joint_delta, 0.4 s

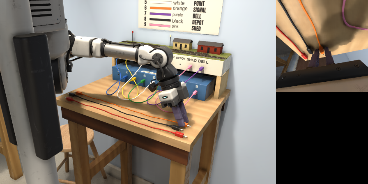R joints -48 88 94 128 -90 -64 10, 602 -198 17, 1 -41 -91, 100 1 1, 20. Torso joints 630. Base. Camera -59 -447 407, 77 50 -38, 55 -84 1

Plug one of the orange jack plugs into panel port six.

R500501505499502504501480 T503
